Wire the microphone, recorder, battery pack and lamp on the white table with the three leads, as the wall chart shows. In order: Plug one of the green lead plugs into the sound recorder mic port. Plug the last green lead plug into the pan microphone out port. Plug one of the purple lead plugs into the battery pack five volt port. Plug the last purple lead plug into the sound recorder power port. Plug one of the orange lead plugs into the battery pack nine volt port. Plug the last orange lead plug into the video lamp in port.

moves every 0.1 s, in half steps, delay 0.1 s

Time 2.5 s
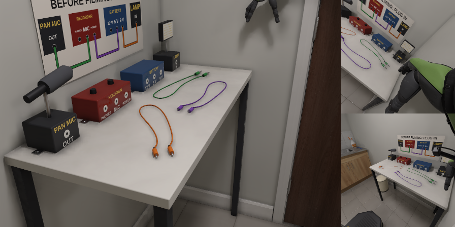C524 R594548583500600500405500531096t515488623i521606624m504606625r487607622e648456529

hold
Rm500498500
Ri498500500m500481499r500489501
Ri496500500m500456485r500458494
Ri495500500m502444462r502436467
Rm502457456r503448447
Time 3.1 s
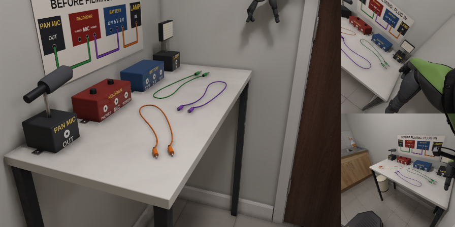C524 R594548583500600500405500531086t515488623i518605624m504574618r487579621e648456529

Ri498500500m502481468r502476456
Rr501496478
Rm500499494r500499493
Rm500500495r500500495
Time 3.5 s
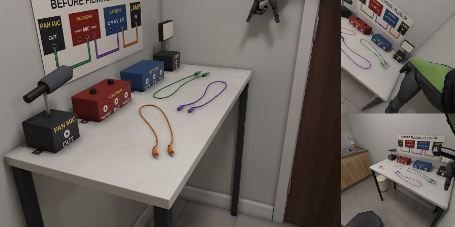C524 R594548583500600500405500531071t515488623i516605624m506544579r490540571e648456529

R500504500
R500516500e500516500
R500530500e500530500
R500544500e500540500
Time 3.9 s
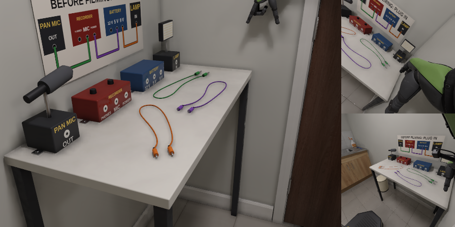C524 R595551583500600500405500531072t515488623i516605624m506544574r490540566e648459529

R500556500e502546500
R498556500e502548500
R498552501e500546500
R498548501e500544500
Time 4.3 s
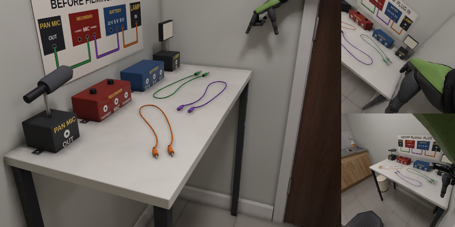C524 R595563582500600501405500531072t515488623i516605624m506544574r490540566e649470529

R498548501e500544500
R497546503e500544500
R499546504e500544500
R499540504e498544500
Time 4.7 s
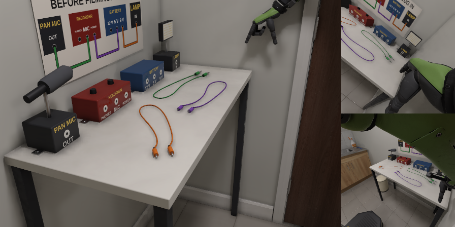C524 R595571582500600501405500531072t515488623i516605624m506544574r490540566e648477529

R498528501e498534500
hold
hold
hold
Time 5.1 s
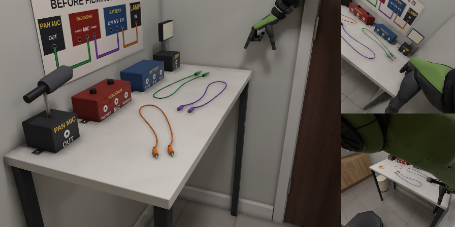C524 R594576583500600500405500531072t515488623i516605624m506544574r490540566e648484529

hold
hold
R505514503501514502500t500505501i499496501
R511530505504528507500t500512501i499489501
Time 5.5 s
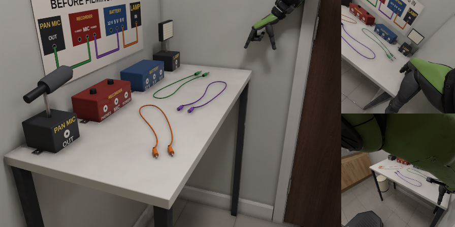C524 R595577583499600500406499534070t515489623i515605624m506544574r490540566e649484529

R519542507508542510500t500512501i500489501
R523546506510548509500t500512499i500487496
R524542502514540502500t500511493i500487489
R521534499517528496500t500513486i501486483
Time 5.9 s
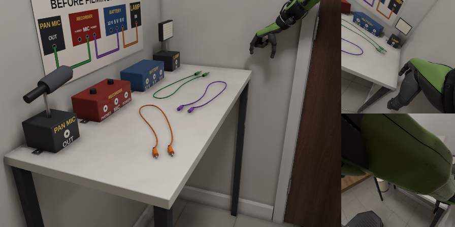C524 R599586585496600509421491561045t515505623i515586621m506544574r490540566e656489528

R515522498522522493500t500511484i501489486
R512512495522522493500t501510488i502490493
R512506495512528503500t501506496i500501500
R516508494500534516500t501507497i501495498m500500499r500500498
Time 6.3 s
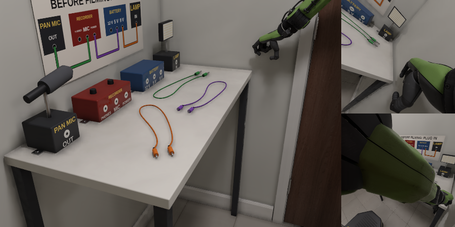C524 R602589584501598522433484572025t516518607i517574608m506544574r490540566e658491527

R521514489501542521500t500503499i500496499m501500500r500500499
R531514483506548518500t500503499
R537512474511552515500i500498501r500500501
R544508466513554516500t500502500
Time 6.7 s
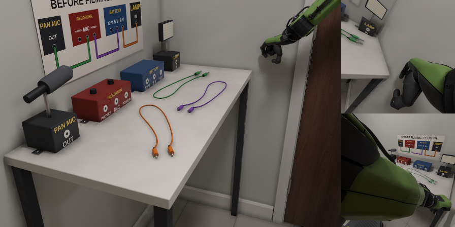C524 R608592581495596526464474590019t516522606i517570607m507544574r490540565e665498525

R551502455513558514500t500503499i501495499m499500499
R556496448515558512500t501510497i502488495m499500497r500500497
R561490439516560510500t501500500i500501500m499500500r501500500
R560486435516558510500t500498501m500500501r500500501
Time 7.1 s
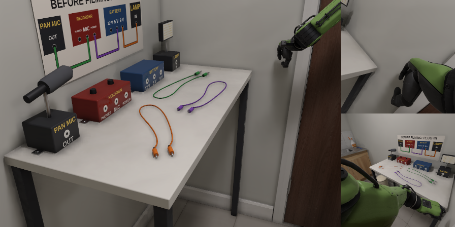C524 R620591571499593538507463592009t517529605i518563605m506544572r490540564e672506520

R547484444513544507500r500500502
R530486462508530502500
R515494481504516501500
hold
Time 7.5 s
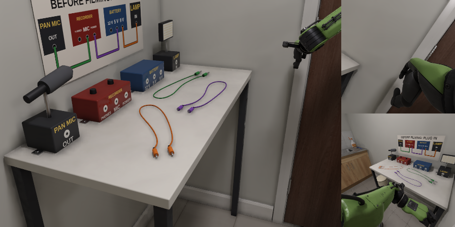C524 R627589562505590543530457585017t517524606i517570607m506544574r490540566e676512517

R502500500
hold
hold
B507500501
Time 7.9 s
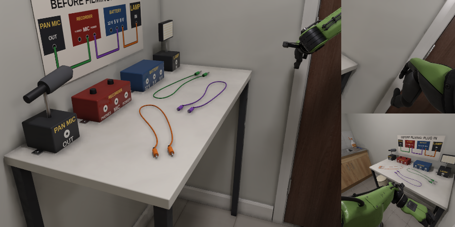C524 R627589562505590543531457585017t517524606i517570607m506544574r490540566e676512517

B518500503
B531500505
B543500507
B552500509
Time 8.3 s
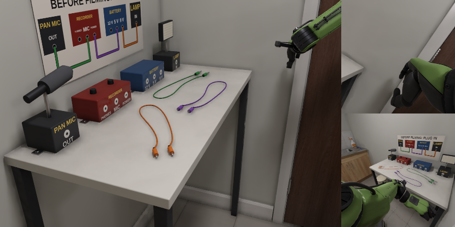C524 R615589565504590544530457585017t517524606i517570607m506544574r490540566e663512521

B559501510
B563501511
B565501509
B563500509
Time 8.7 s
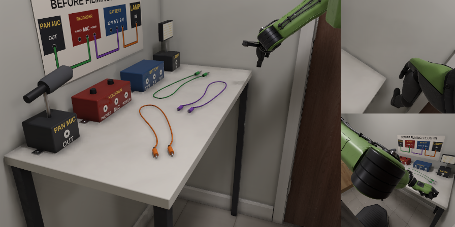C524 R584589572503590544527457586017t517524606i517570607m506544574r490540566e635512529

B559500509
B551500509
B542500508
B531500505
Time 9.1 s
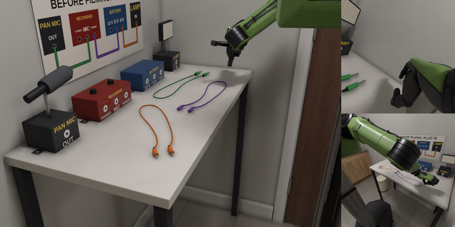C524 R558589578503590544525457587017t517524606i517570607m506544574r490540566e610512535

B518500503
hold
hold
hold
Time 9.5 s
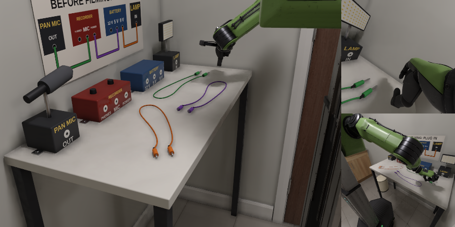C524 R553589578502590544524457587017t517524606i517570607m506544574r490540566e605512536

hold
hold
hold
hold
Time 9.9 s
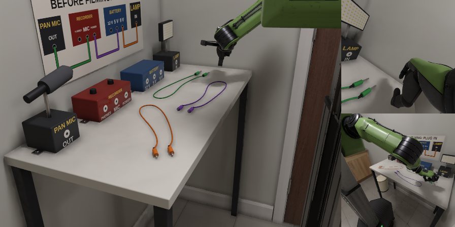C524 R553589578502590544524457587017t517524606i517570607m506544574r490540566e605512536

hold
R494500500499508510500
R484504500501518521500
R477506500501530529500
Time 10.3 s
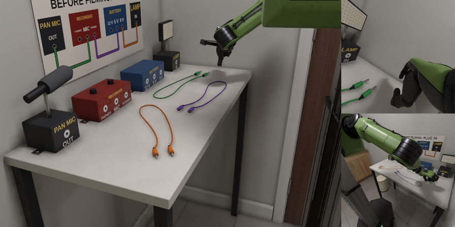C524 R552589578499590544530458586017t517524606i517570607m506544574r490540566e606513536

R475508500502538533500
R473510501501542535500
R473510501502544533500
R471510501500546531500
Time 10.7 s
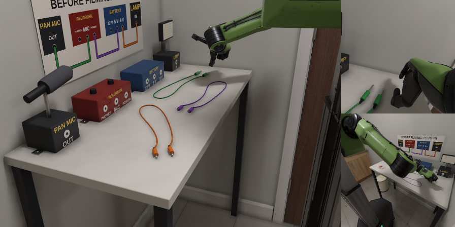C524 R546591579490588546561469573017t517524606i517570607m506544574r490540566e604528530

R471510501501548529500
R470510503500550525500
R468510502497552520500
R467510502496554517500
